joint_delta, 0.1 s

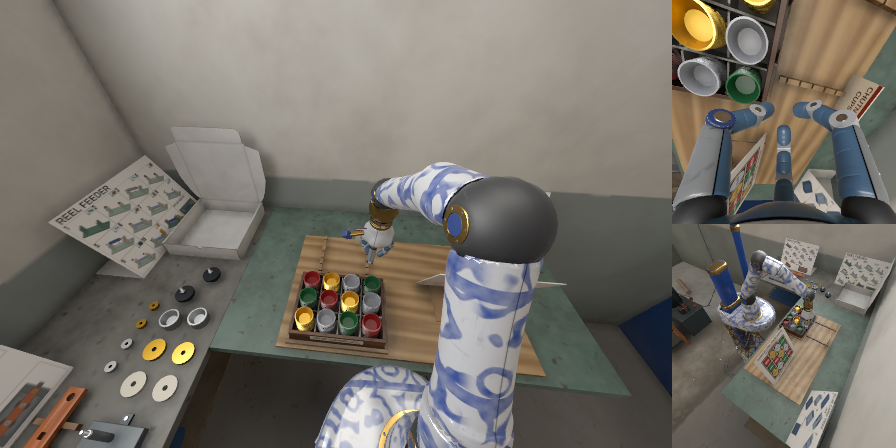R joints 0 21 11 106 -5 47 30, 515 80 983, 10 2 -99, 96 -28 9, 25, tips 0 -21 146, 18 10 146, -18 10 146. Torso joints 537. Base. Camera 22 158 1566, 73 6 -68, 8 -100 0

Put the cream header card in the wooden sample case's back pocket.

R528581543376457569307493t500504499i495497498m506497498 B500500500
